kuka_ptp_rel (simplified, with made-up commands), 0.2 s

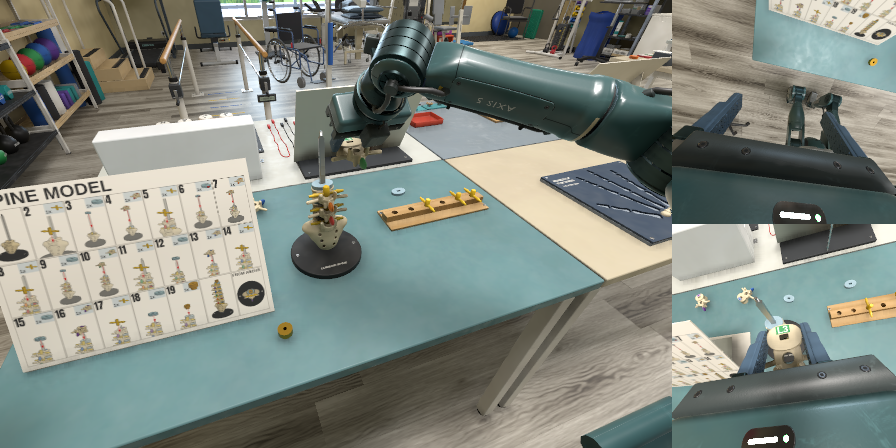R joints 99 48 -85 101 -116 74 53, 600 -212 300, 68 3 -73, 5 -100 1, 45. L joints 148 60 -117 108 -57 106 -135, 361 298 380, 0 0 -100, 0 -100 0, 110. Torso joints 324. Base. Head -18 38. Camera 112 -27 525, 75 -24 -62, -31 -95 0

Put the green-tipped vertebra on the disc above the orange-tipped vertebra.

R: PTP_REL {A1 1.92, A2 -5.10, A3 0.53, A4 -4.62, A5 0.43, A6 2.34, A7 0.76}
R: GRIP(32.3)
L: PTP_REL {A1 -0.02, A2 -0.06, A3 0.01, A4 -0.01, A5 0.02, A6 -0.02, A7 0.03}
